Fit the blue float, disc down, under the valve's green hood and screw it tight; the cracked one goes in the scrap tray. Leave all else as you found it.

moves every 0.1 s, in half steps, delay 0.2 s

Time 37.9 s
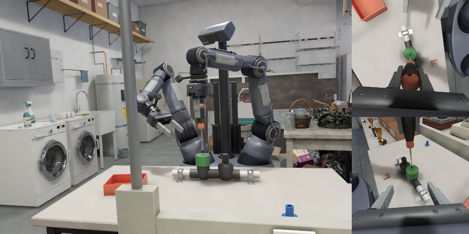C505 R498548549566553447438500422077e485480644 L522530527500600500536500593032e586481571

L500502500500470500500
hold
hold
L504496502499508502500
L503490503499522502500
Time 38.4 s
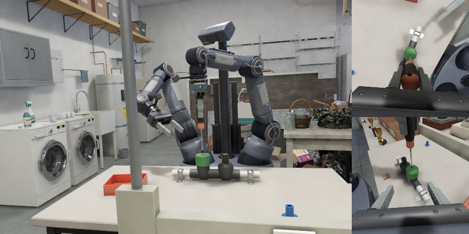C505 R498548549566553447438500422077e485480644 L522530527500600500494500600032e585481573

L503490503499558502500
L503494503500594500500
L505498504500614500500
L505498504500616500500
L505498504500620500500
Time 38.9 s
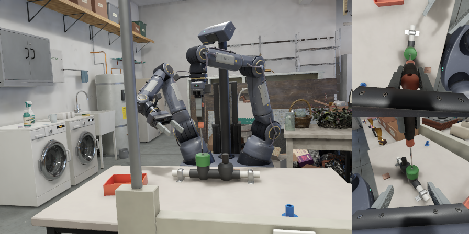C505 R498548549566553447438500422077e485480645 L522529527500600500541500591032e587481570

L505498503500620500500
L505498503500620500500
L507498503500618500500
L505498503500620500500e514508475
L506498501500620500500
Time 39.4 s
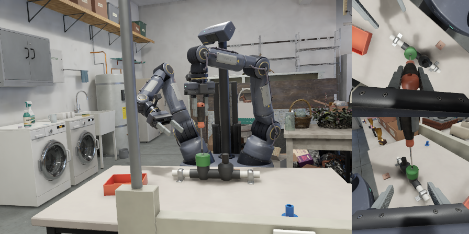C505 R498548549566553447438500422077e485480645 L523529527500600500599500511032e590482566

L504498500500620500500
L504498500500618500500
L504498500500616500500
L503500497500620500500
L503500499500618500500
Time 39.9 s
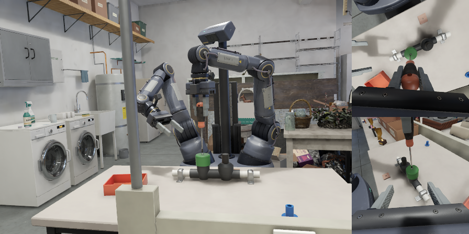C505 R498548549566553447438500422077e485479645 L524529527500600501559500419032e593484561

L503498499500620500500
L503498499500620500500
L501498498500618500500
L498498499500622500500
L498498499499620502500
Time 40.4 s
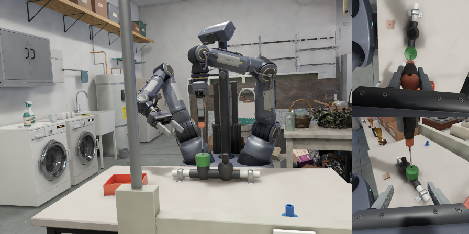C505 R498548549566553447438500422077e485479645 L524529526501600501460501408032e594487556

L500498500499620502500e505516476
L502500501500612500500
L502506501500580500500
L501510503
L501506503500470500500
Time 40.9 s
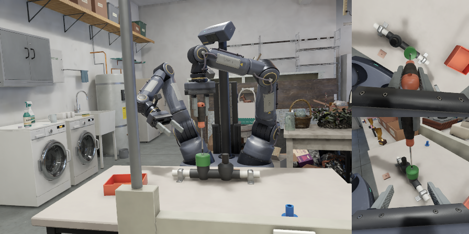C505 R498548549566553447438500422077e485480645 L523529526501600500401501486032e594490551

L504502502500416500500
L505502503500386500500
L505502504500380500500
L505502504500378500500
L504502506500380500500
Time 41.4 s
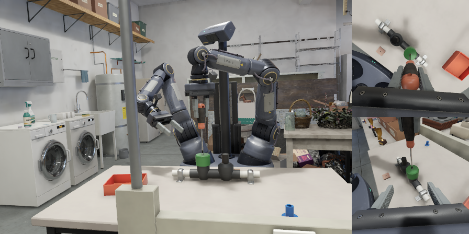C505 R498548549566553447438500422077e485479645 L523530526500600500420500440032e595488554

L504502506502378501500
L502502505502380501500
L502502505502380501500
L501502507502378501500
L499502506500376500500
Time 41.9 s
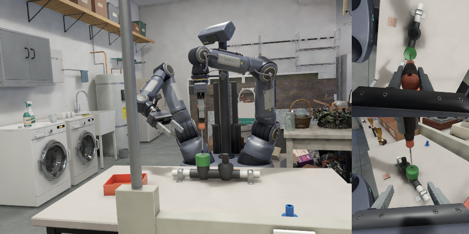C505 R498548549566553447438500422077e485479644 L524530526500600500510500401032e594485559

L499502506500378500500
L497502505502378501500e494494513
L498502504502380501500
L498502504502380501500
L498502504501378503500
